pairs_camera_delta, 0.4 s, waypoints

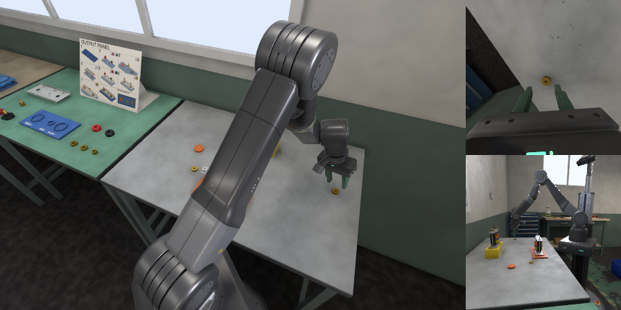R 369 95 793, 31 72 62, -64 -32 70, 45. Base. Head -27 47. Camera 1508, 0 -68 -73

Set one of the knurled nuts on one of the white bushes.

position x=+9 y=+0 z=+1 rotation rx=+0.4 ry=-0.6 rz=-2.5 | base forward=+0 left=+0 turn_left=+0.0 | head pan=+0.1 tilt=-0.1
